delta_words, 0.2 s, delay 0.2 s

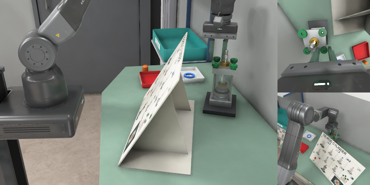R 271 354 1006, 0 100 0, -96 0 27, 28. Base. Camera 531, -1 44 90, 100 2 0

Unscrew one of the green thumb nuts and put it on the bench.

R right 0 cw 55 B500500500
